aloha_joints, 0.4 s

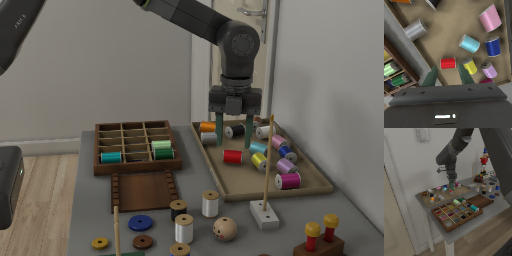R joints 3 50 67 0 62 -69, 654 -92 59, 0 0 -100, 91 -40 0, 51. Torso joints 349. Base. Camera 357 -985 471, 20 90 -38, 98 -22 1
[0.045, 0.875, 1.171, 0.002, 1.091, -1.201, 0.47, 0.349, 0.000, 0.000, 0.000]

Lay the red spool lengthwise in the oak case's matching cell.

[0.043, 0.891, 1.174, 0.002, 1.071, -1.199, 0.47, 0.349, 0.000, 0.000, 0.000]
